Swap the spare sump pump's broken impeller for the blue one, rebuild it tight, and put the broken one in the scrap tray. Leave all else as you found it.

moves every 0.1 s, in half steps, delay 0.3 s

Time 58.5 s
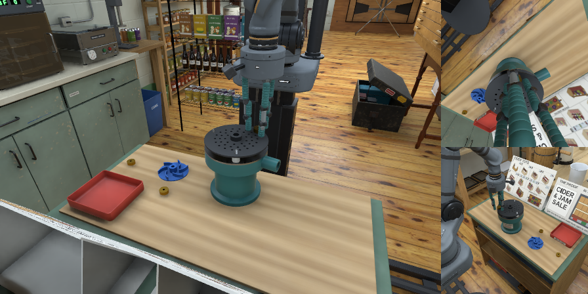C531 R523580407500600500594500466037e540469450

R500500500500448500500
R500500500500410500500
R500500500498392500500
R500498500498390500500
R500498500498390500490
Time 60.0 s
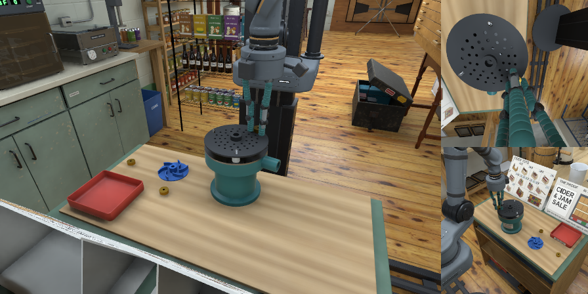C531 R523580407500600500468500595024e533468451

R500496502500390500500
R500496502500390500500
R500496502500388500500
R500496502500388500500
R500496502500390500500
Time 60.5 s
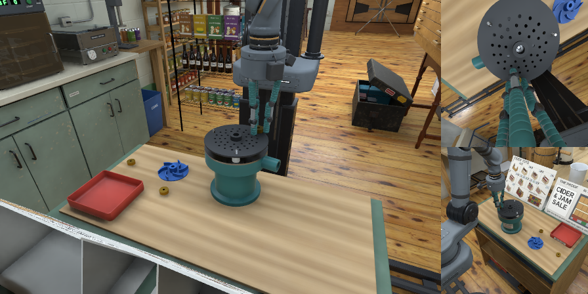C531 R523580407500600500402500521024e529468452

R500496502500390500500
R500496502500388500500
R500496502500388500500
R500496502500390500500
R498496502500390500500
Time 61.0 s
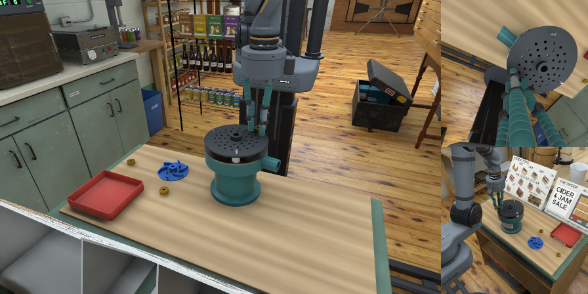C531 R524580407500600500440500420024e525468452

R498496502500388500500
R498496502500388500500
R498494502500390500500
R498494502498390500500
R498494500498396500500
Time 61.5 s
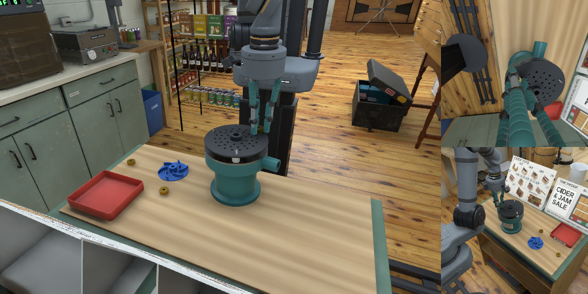C531 R524580407500600500530500404024e522469453

R498494500500434500500
R500494500500476500500
hold
hold
R498496500500504500510
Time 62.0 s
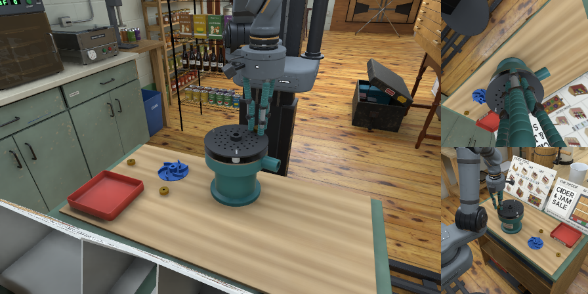C531 R524580407500600500594500465024e519470453

R498498500500514500509
R500498500500554500500
R502500500500596500500
R500502500500616500500e516494499
R500502502500618500500
R502500500502618500500
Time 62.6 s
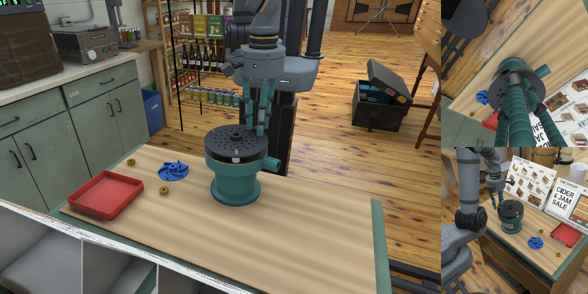C531 R523580407500600500586500449033e520469453

R500500500502620500500
R498500500500620500500
R500500500500618500500
R502500500500618500500
R500500500500620500500
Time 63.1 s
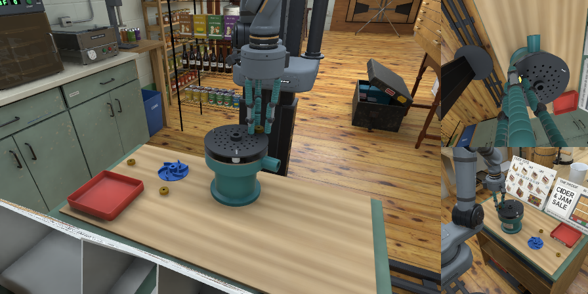C531 R523580407500600500494500400033e523468452

R500500500500620500500
R500500502502618500500
R500500500502618500500
R500500500500618500500
R500500500500618500500
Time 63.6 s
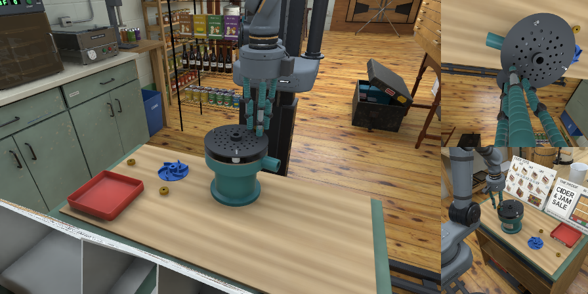C531 R523580407500600500408500462033e527468452

R500500500500618500500
R500500500500618500500
R500500500502620500500
R500500500502620500500
R500500500500610502500
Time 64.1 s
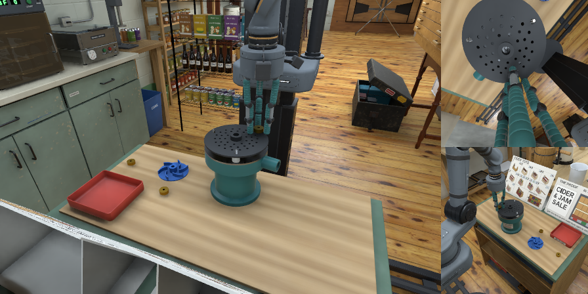C531 R523580407501600500425501566033e531468451

R500500500500568502500
R500500500500524502500
R500500500500504500500
hold
hold
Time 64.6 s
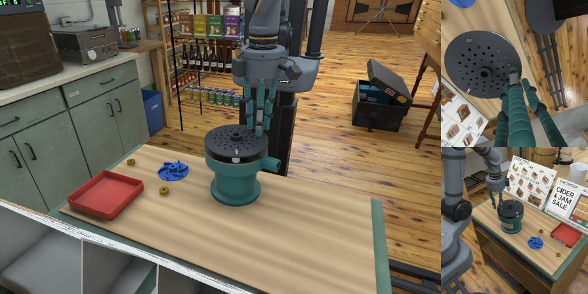C531 R523580407500600500511500599033e535468451

R500500500500496500484
R500500500500484500500
R500500500500446500500
R500500500500404502500
R500500502500384502500
